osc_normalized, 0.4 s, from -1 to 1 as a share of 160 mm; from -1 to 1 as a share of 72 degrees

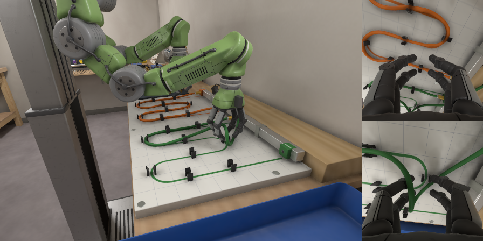R 430 -314 6, -3 1 -100, 99 15 -3, 32, tips 19 -24 147, 18 24 147, -18 23 147, -18 -23 147. L 379 29 74, 0 0 -100, 97 26 0, 24, tips 19 20 147, 18 -20 146, -18 -20 147, -18 20 147. Base. Camera 150 -815 299, 24 89 -40, 96 -27 -3

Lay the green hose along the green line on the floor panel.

[-0.120, -0.169, 0.015, 0.019, 0.007, 0.231, 0.48, 0.000, 0.000, 0.000, 0.000, 0.000, 0.000, 0.000, 0.000, 0.000, 0.000, 0.000, 0.000, 0.002, 0.001, -0.001, 0.000, 0.000, 0.000, 0.62, 0.000, 0.000, 0.000, 0.000, 0.000, 0.000, 0.000, 0.000, 0.000, 0.000, 0.000, 0.000, 0.000, 0.000, 0.000]
